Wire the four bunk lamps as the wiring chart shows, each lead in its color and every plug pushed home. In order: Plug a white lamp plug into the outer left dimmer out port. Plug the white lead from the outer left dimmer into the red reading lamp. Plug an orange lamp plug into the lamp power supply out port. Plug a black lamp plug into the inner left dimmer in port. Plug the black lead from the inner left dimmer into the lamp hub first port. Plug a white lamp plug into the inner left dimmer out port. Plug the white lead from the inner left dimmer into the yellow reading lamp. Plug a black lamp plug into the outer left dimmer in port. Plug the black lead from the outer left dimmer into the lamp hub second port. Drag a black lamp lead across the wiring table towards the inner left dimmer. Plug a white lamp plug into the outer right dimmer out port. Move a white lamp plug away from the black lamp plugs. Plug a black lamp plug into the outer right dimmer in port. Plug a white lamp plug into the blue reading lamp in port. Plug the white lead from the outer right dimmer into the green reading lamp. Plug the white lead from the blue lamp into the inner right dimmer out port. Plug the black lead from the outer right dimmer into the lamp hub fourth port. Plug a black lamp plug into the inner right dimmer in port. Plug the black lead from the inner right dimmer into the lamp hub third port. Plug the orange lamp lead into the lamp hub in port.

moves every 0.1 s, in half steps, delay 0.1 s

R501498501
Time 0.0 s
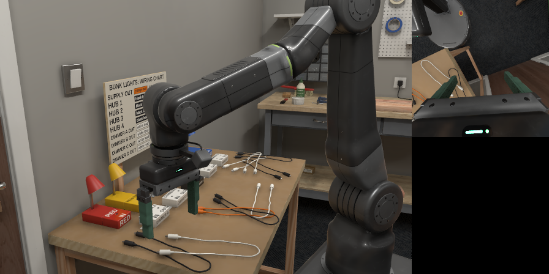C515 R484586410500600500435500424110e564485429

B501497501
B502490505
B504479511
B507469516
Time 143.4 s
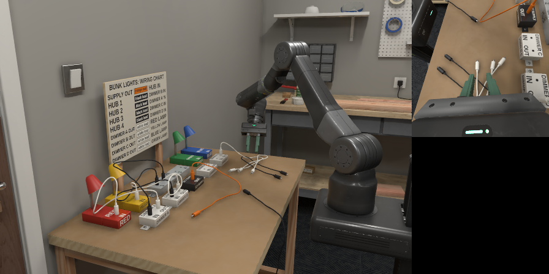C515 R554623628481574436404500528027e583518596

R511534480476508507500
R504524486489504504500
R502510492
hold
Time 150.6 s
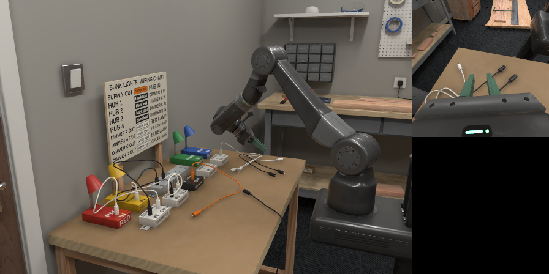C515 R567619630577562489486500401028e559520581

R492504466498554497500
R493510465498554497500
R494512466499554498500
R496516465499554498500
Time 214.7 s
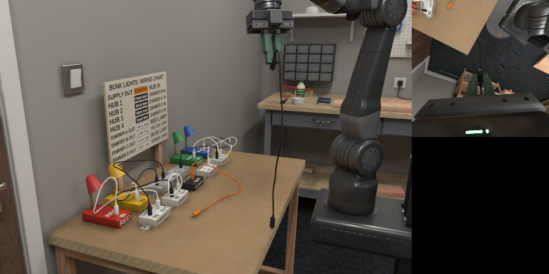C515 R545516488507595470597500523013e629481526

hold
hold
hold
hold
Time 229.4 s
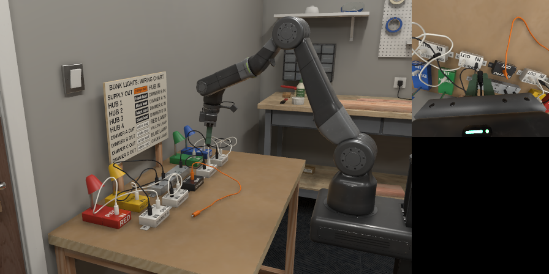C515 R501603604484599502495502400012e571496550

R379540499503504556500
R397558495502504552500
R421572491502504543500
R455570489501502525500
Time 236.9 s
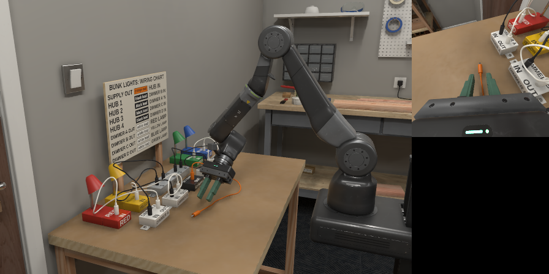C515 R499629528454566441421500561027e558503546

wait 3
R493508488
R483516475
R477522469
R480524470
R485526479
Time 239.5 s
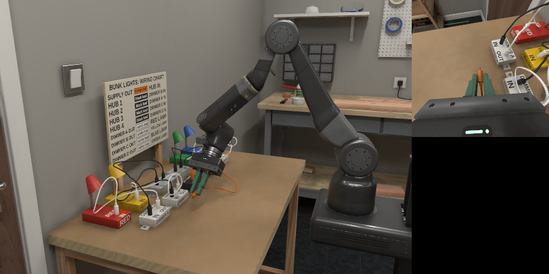C515 R491618527467579448412494547013e564497535

R474428566543470491500
R475440568544468493500
R473450569545468494500
R472458572546468496500
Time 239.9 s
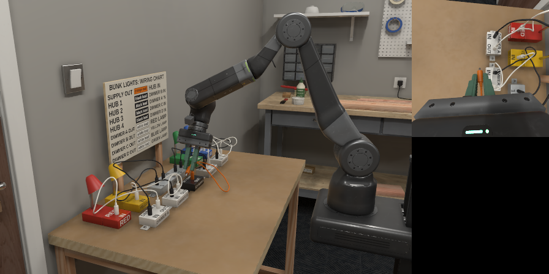C515 R486606540480592467404489525013e567495532

R473466573545468497500
R473472573546468499500
R472480574547468501500
R472486574545468502500
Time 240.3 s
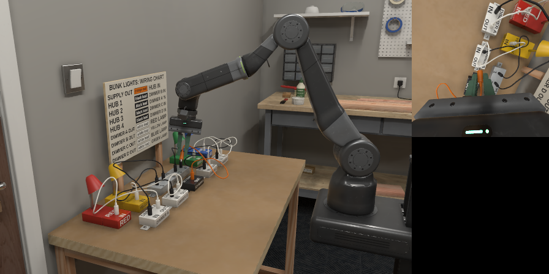C515 R479598558486599500401486494013e564496531

R472494574546468503500
R472502574546470503500
R473512573545470506500
R473522573544468509500
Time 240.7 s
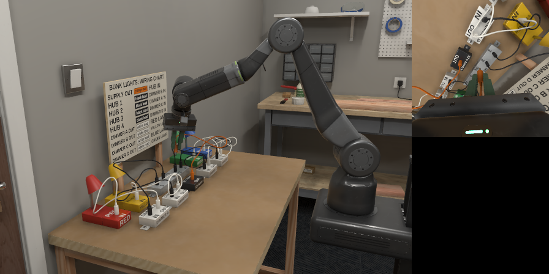C515 R473598572482595525405490471013e561498531

R474538571544466509500
R475552563543468510500
R482566548536474509500
R487574533527478507500
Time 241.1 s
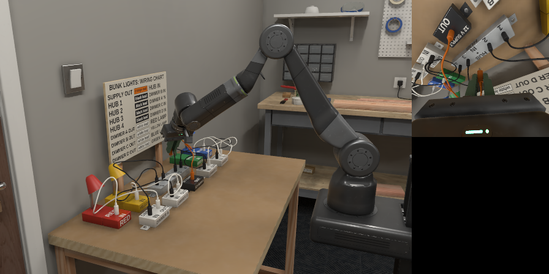C515 R467609588466580550416498446013e554504536

R492572518517484506500
R498562508
R502546503
R504528502
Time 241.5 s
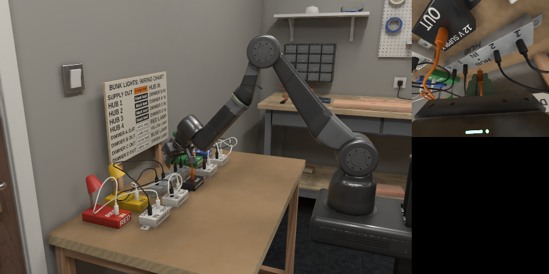C515 R466621590461575553420501440013e548510540

R503514501
hold
hold
R502498499
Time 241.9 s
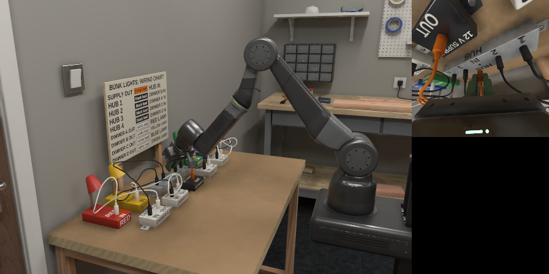C515 R466624591461575553420501440013e546512542

hold
R502502499
R503508498
R503512498
R502510499
R502510499
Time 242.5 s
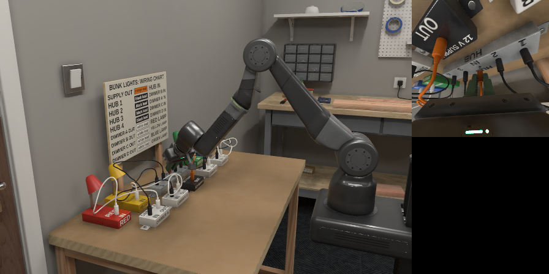C515 R466626590461575553420501440013e546513542

R503510501
R503514501
R503518501
R503520501
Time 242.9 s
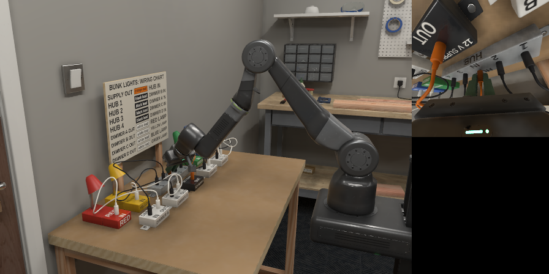C515 R466627590460575553420500440013e545514543

R501522502
R503512501
R503504501
R503500501
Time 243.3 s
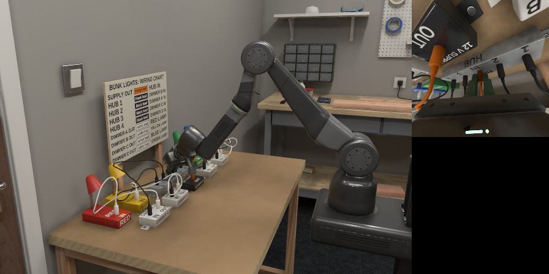C515 R466629590460574554420500440013e544514543

R503498501
hold
R503496501
hold
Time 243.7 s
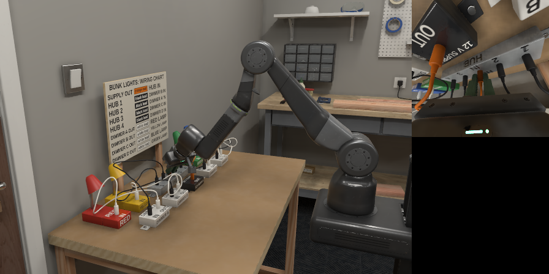C515 R466628590461575553420501440013e544514543

hold
R502496499500500500515
hold
hold
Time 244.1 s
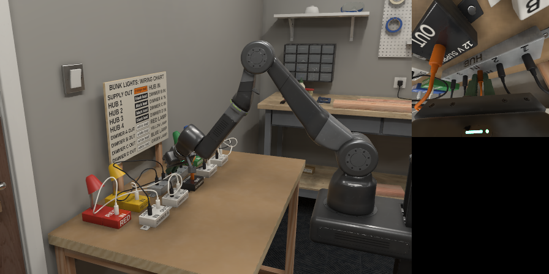C515 R466628590461576553420500440013e544514543

hold
hold
hold
R511480487
R523456472
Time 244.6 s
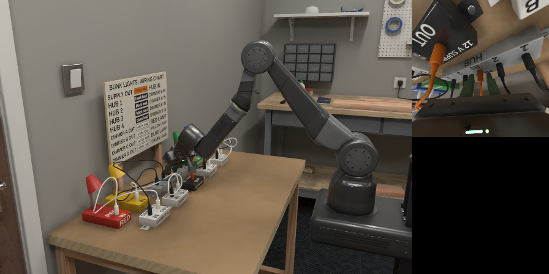C515 R466628590461575553420501440028e544514543

R532430460
R536412454501500502500
R540406449504498502500
R547410445504496502500
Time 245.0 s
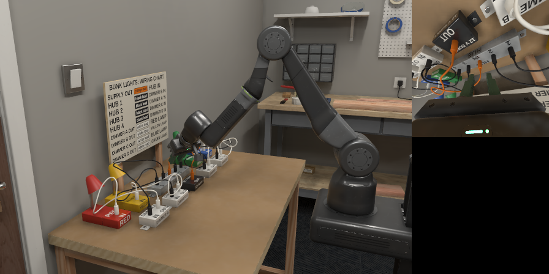C515 R474609579459574553421500439028e559500533

R553422437505494504500
R560436428507492505500
R566456422508490507500
R570472418508490507500
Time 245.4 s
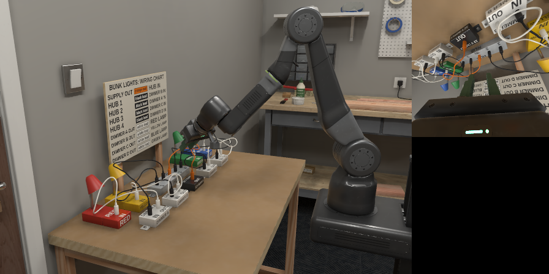C515 R485596566454570554424501435028e573491527

R573490415508490507500
R573504415508490509500
R570522418508490509500
R563534426508490509500
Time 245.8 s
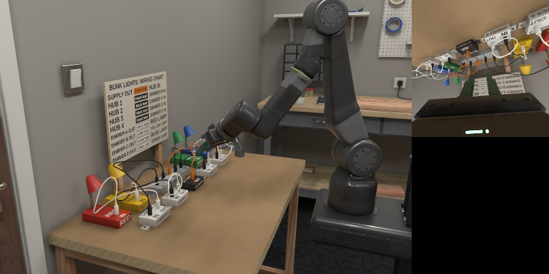C515 R503595545445563555430500429028e588485520

R545538446506492506500
R526536469504494502508
R511522487501496502500
hold
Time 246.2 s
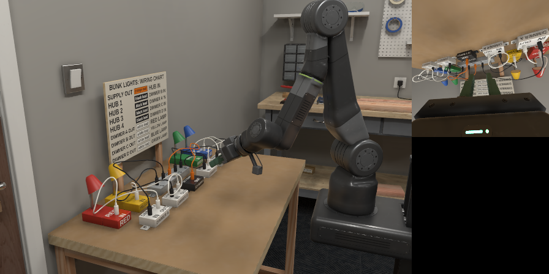C515 R509602537440559555433501426028e584487517

hold
hold
hold
hold
